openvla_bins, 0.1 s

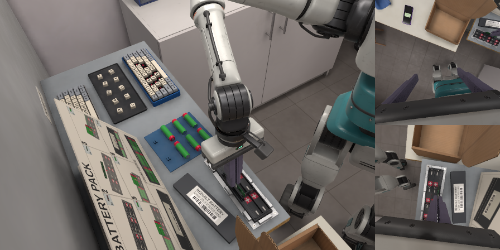R 112 133 743, 12 67 73, -87 43 -25, 3. L 500 18 444, 8 63 77, -85 -36 38, 128. Base. Camera 719, -8 -63 -77

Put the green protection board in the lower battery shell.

128 128 129 128 128 128 0 128 128 128 128 128 128 255 128 128 128
